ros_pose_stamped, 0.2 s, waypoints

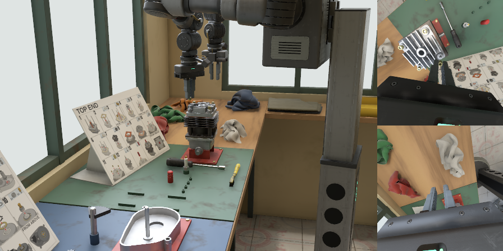R 491 -310 1083, 0 0 -100, -100 -7 0, 18. L 456 34 1069, 0 0 -100, 51 86 0, 9. Base. Camera -261 1545 1435, 41 -87 -28, -90 -43 -1
right_pose: {position: {x: 0.4910, y: -0.3097, z: 1.0827}, orientation: {x: 0.731, y: -0.682, z: 0.000, w: 0.003}}
right_gripper: {position: 0.0176}
left_pose: {position: {x: 0.4562, y: 0.0343, z: 1.0694}, orientation: {x: 0.262, y: 0.965, z: 0.001, w: 0.001}}
left_gripper: {position: 0.0095}
base: {forward: 0.0000, left: 0.0000, turn_left: 0.000}

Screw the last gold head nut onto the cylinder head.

right_pose: {position: {x: 0.4911, y: -0.3096, z: 1.0828}, orientation: {x: 0.731, y: -0.682, z: 0.000, w: 0.003}}
left_pose: {position: {x: 0.4554, y: 0.0358, z: 1.0623}, orientation: {x: 0.263, y: 0.965, z: 0.001, w: 0.001}}
left_gripper: {position: 0.0083}
